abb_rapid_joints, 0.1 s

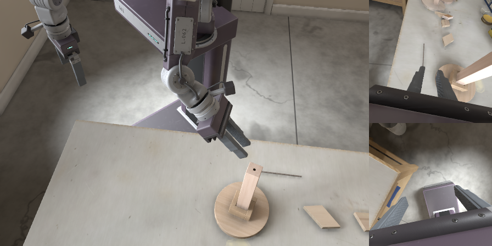R joints -32 40 82 0 59 32, 432 49 106, 0 0 -100, 0 -100 0, 110. L joints 45 32 114 -67 46 135, 211 588 117, -36 58 -73, 82 58 5, 28. Torso joints 684. Camera 627 891 861, -37 -49 -79, -80 60 0
T_ROB_R: MoveAbsJ [-32.4,39.6,81.8,0.0,58.7,32.3], vmax, fine, tool0;
T_ROB_R: g_MoveTo 110.0;
T_ROB_L: MoveAbsJ [45.3,31.6,113.9,-67.0,46.4,134.8], vmax, fine, tool0;
T_ROB_L: g_MoveTo 28.1;
Set_torso [683.8];

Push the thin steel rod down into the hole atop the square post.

T_ROB_L: MoveAbsJ [54.3,28.9,113.2,-56.2,39.0,119.8], vmax, fine, tool0;
